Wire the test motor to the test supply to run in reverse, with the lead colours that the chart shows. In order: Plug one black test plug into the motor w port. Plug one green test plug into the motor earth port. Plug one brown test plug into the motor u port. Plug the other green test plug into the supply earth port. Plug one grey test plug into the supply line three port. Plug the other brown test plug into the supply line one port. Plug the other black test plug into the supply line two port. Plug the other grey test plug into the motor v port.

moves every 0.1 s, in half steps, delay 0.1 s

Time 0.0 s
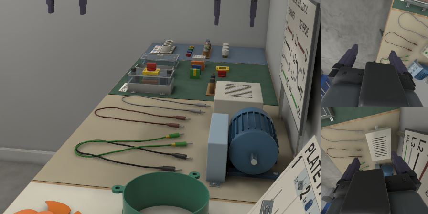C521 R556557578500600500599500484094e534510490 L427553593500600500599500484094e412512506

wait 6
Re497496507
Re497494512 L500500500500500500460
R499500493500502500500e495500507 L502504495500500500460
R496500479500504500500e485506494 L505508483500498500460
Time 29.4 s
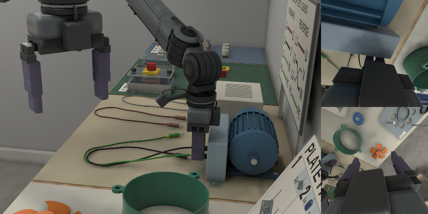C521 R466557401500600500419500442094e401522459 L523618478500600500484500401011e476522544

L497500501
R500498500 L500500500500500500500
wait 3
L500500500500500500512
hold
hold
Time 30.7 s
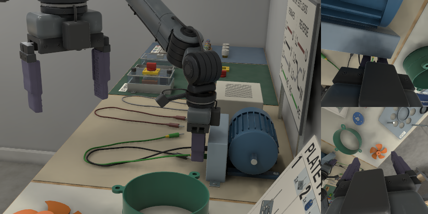C521 R466557401500600500419500442094e401522459 L523618478500600500484500401023e476522544

L495474507
L493464525500502500500
L492462549500504500500
L487478575500506500500
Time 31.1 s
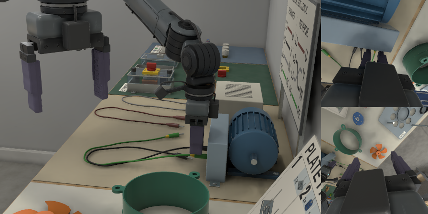C521 R466557401500600500419500442094e401522459 L522613480500600500483500401023e473523548

L485496594500508500500
L484502602500508500500
L484502600501508498500
L483502599501508498500
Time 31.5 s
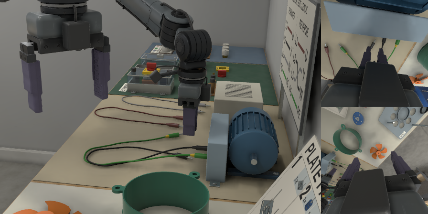C521 R466557401500600500419500442094e401522459 L519610499500600499478499402023e463523563

L483502599500508500500
L483502599500508500500
L484502602500510500500
L484502602500510500500e466476553
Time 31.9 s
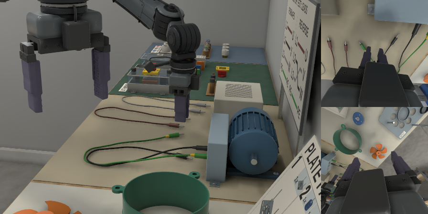C521 R466557401500600500419500442094e401522459 L515610521501600499472500404023e453519576

L483502598500508500500
L487502588501506498500
L487502573500506500500
L492502553500504500500
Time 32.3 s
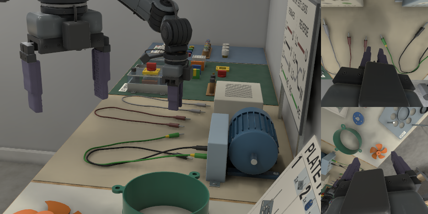C521 R466557401500600500419500442094e401522459 L511611541502600499466500406023e446513587

L494502533500502500500
L496500514
hold
hold
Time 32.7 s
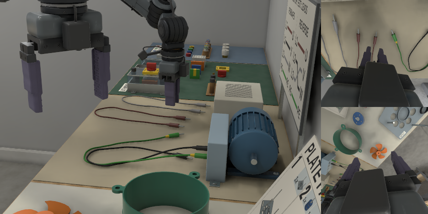C521 R466557401500600500419500442094e401522459 L510611551502600499464500407023e444511590

hold
hold
L501510498
L503524499
L503542499500498500500
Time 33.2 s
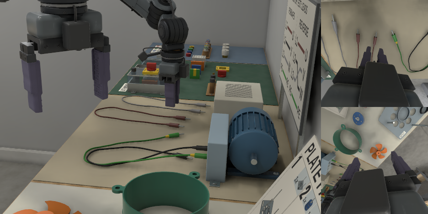C521 R466557401500600500419500442094e401522459 L510613551502600499464500407023e444511590

L501554498
L503556499501498498500
L502552501
L500540500
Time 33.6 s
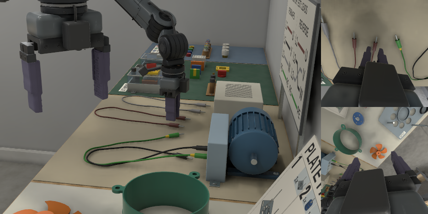C521 R466557401500600500419500442094e401522459 L510624550502600500465500406023e449513588

L501528498
L500514500
hold
hold
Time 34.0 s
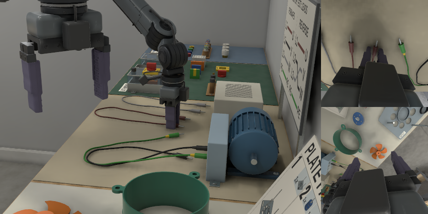C521 R466557401500600500419500442094e401522459 L510629550502600500465500406023e453515586

L500500500500500500477
hold
hold
hold
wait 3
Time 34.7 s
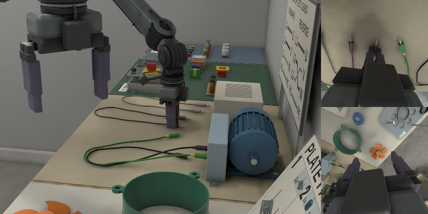C521 R466557401500600500419500442094e401522459 L510629550502600500465500406011e452515586

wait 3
L500488500
L500472500
L500452500
L500434496
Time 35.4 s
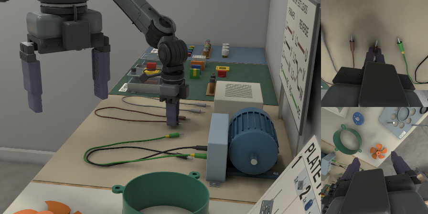C521 R466557401500600500419500442094e401522459 L510626550502600500465500406011e451514587

L507428475499496502500
L513434451499492502500
L520458426499488502500
L525484408501486503500
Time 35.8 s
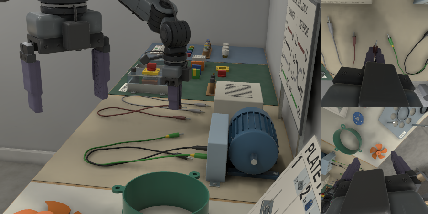C521 R466557401500600500419500442094e401522459 L511613547502600499467500406011e445513586

L526498400502486501500
L526500402500488500500
L523504412499488502500
L523510423499488502500
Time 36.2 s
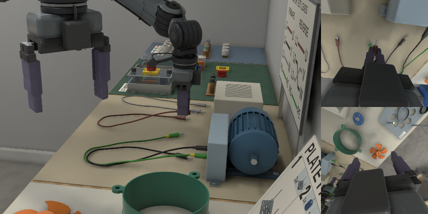C521 R466557401500600500419500442094e401522459 L517610524501600500478500402011e452519575

L519522447500492500500
L515534472
L511536490500498500500
L508528497
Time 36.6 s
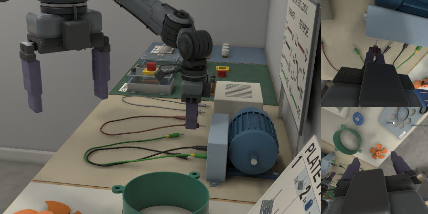C521 R466557401500600500419500442094e401522459 L522615512500600500484500401011e461522567

L502514501
hold
L500500500
hold
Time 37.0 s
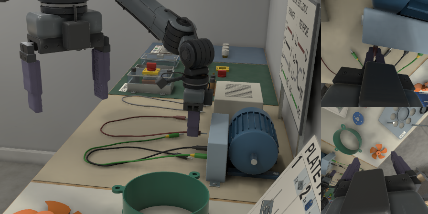C521 R466557401500600500419500442094e401522459 L523618511500600500484500401011e463522565

hold
L504500500
L510500498
R500500500 L515500496
L517500496
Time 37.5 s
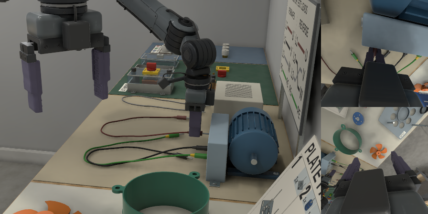C521 R466557401500600500419500442094e401522459 L524618511500600500484500401011e464522565

L519498497
L519496497
L523496497499500497500
L526496496500500496500
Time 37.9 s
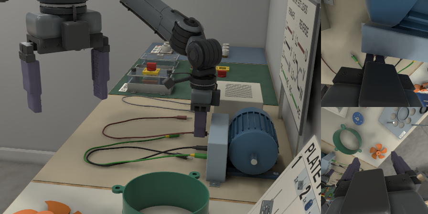C521 R466557401500600500419500442094e401522459 L527618511499600500484500401011e466523563

L528494495
L531490494499500493500
L533488495
L540486494498498490500
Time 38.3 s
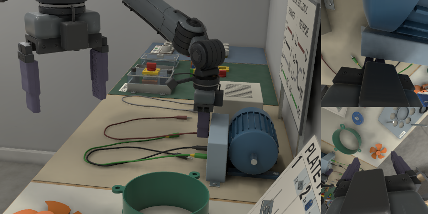C521 R465557401500600500419500442094e401522459 L529619510500600500483500401011e468523562

L543486493
L538486493
L524490495496498494500
L507496499497500497500
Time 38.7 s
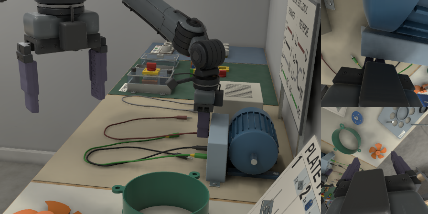C521 R465557401500600500419499442094e401522459 L529619510500600500484500401011e469523562

L500500500499500497500
L493502501500500500500
L493502501
hold
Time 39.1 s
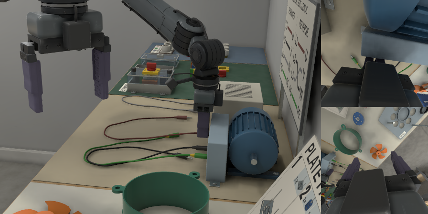C521 R466557401500600500419500442094e401522459 L529619510500600500484500401011e467523562

hold
L497500501500500500500
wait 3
L497500501500500500512
hold
hold
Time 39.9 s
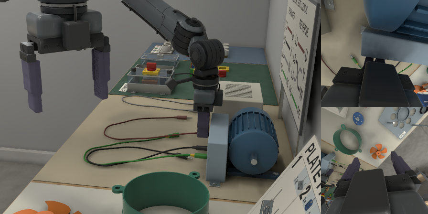C521 R466557401500600500419500442094e401522459 L529619510501600499484499401011e467523562

hold
hold
hold
L498496499
L496486500502500501500
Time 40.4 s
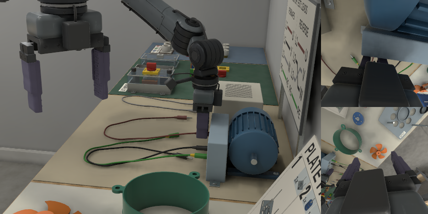C521 R466557401500600500419500442094e401522459 L529619510500600499484499401023e467523562

L491474505502496501500
L485462515500490500500
L473464527500482500500
L461482540500472500500
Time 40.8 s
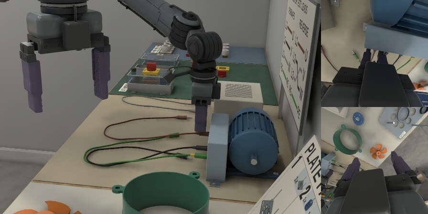C521 R466557401500600500419500442094e401522459 L527613512500600500487500401023e463522564

L455498548501466498500
L451502551501466498500
L455502548501466498500
L459502543501470498500
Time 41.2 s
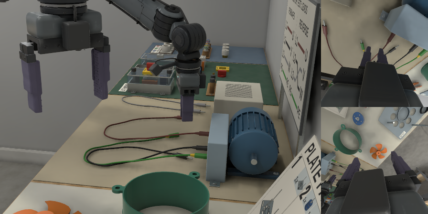C521 R466557401500600500419500442094e401522459 L517611522501600500511500401023e450520570

L468502534500476500500
L476502524500484500500
L487502514501490498500
hold
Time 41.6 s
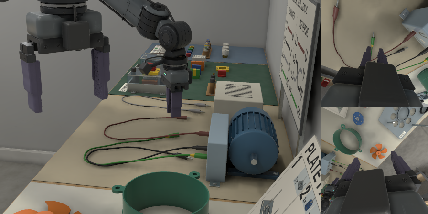C521 R466557401500600500419500442094e401522459 L510611529501600500529500404023e440517573

L500500500
hold
hold
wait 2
L499510502500498500500
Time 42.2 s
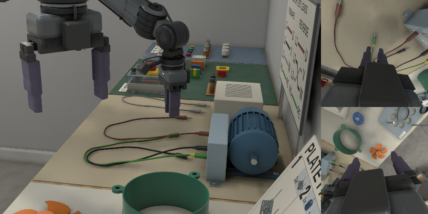C521 R466557401500600500419500442094e401522459 L509611530502600501531500405023e440516574

L499524502
L499540502499496502500
L502552501498496499500
L500556500498496499500
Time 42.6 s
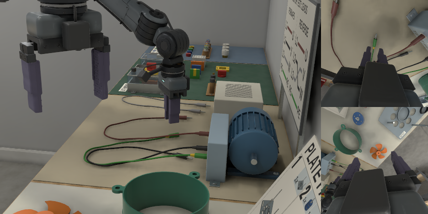C521 R466557401500600500419500442094e401522459 L509618531502600501534500406023e441517573

L499552502
L500540500500498500500
L500526500
L498514499
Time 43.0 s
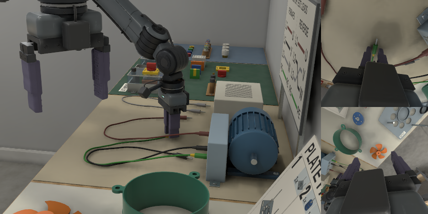C521 R466557401500600500419500442094e401522459 L509628531502600500535500406023e446519569

L500504500
hold
L500498500500500500477
L500500500
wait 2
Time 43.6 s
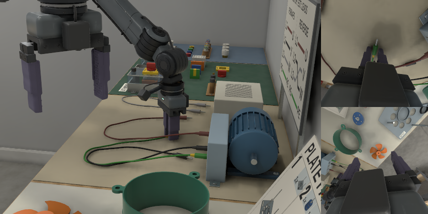C521 R466557401500600500419500442094e401522459 L509629531502600500535500406023e447520569

hold
hold
hold
hold
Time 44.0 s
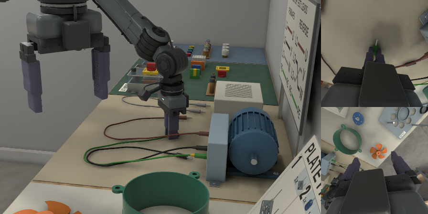C521 R466557401500600500419500442094e401522459 L509629531502600500535500406011e447520569

L500488500
L500472500e491494516
L500450500
L502432505500502500500
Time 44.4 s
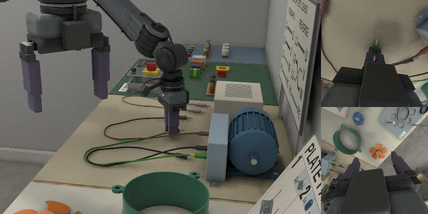C521 R466557401500600500419500442094e401522459 L509625531502600500535500406011e446519570

L512426516500510500500
L524434530501520503500
L535460544501528503500
L541488551499534502500
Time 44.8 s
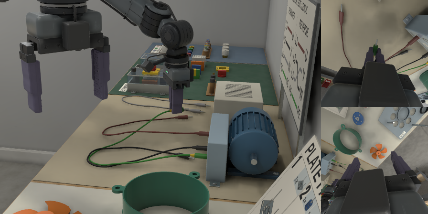C521 R466557401500600500419500442094e401522459 L513610535501600500525500403011e440516574

L544500554499536502500
L542500553500534500500
L541502551500532500500
L536506547501530503500
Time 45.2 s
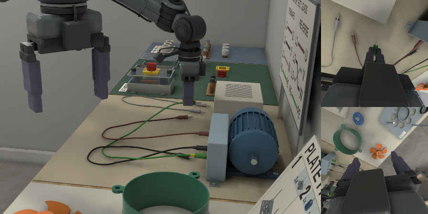C521 R466557401500600500419500442094e401522459 L521610546501600500502500400011e445518574

L530520531501520503500
L523536517500512500500
L515538506
L508528501
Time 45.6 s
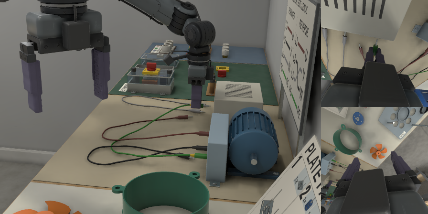C521 R466557401500600500419500442094e401522459 L528615553500600500484500401011e453519576

L503514497
L502504501
hold
hold
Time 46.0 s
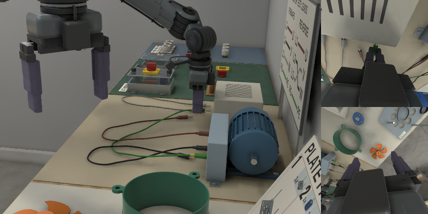C521 R466557401500600500419500442094e401522459 L529618553500600500484500401011e456519577

hold
L505500498
L512500497
L517500496
L519498497
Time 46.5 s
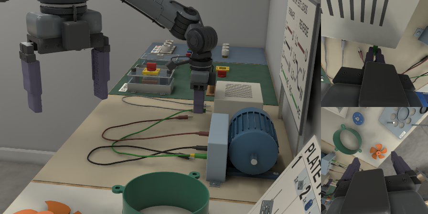C521 R466557401500600500419500442094e401522459 L530618553500600500485500401011e457519576

L519498497
L521496498
L515496500
hold
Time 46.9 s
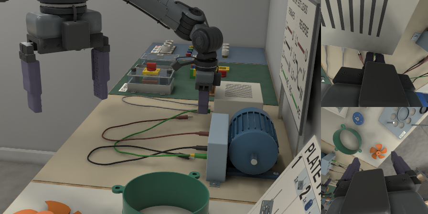C521 R466557401500600500419500442094e401522459 L533618552499600500484500401011e460520575

hold
L514496498
L521496496500500496500
L528494495499500493500
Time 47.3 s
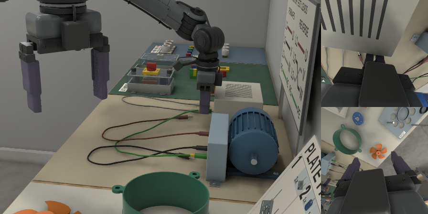C521 R466557401500600500419500442094e401522459 L534618552499600500484500401011e461520574

L531492494499500493500
L534488493499500493500
L540486494498500490500
L543486493
